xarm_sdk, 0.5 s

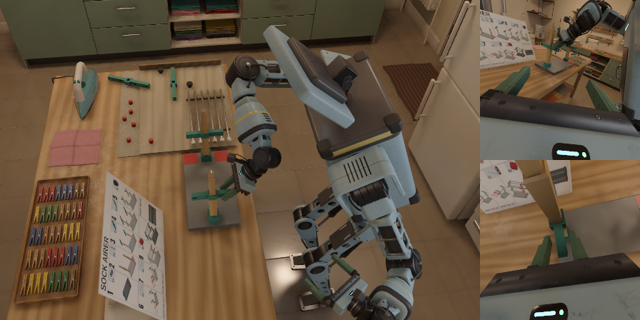R 468 93 166, 65 2 -76, 3 -100 0, 35. L 214 422 185, 56 -83 -1, -83 -56 0, 110. Base. Camera 549 996 1384, -9 -65 -76, -99 12 2
right.set_servo_cartesian([468.1, 92.5, 166.0, 179.9, -40.8, 1.7])
right.set_gripper_position(267)
left.set_servo_cartesian([214.5, 422.2, 185.4, -161.3, -89.6, -74.8])
left.set_gripper_position(850)
base.move(0.0, 0.0, 0.0)

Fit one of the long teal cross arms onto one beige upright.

right.set_servo_cartesian([445.7, 74.1, 192.8, 179.8, -40.5, -0.2])
left.set_servo_cartesian([214.4, 422.1, 185.4, -161.8, -89.6, -74.3])
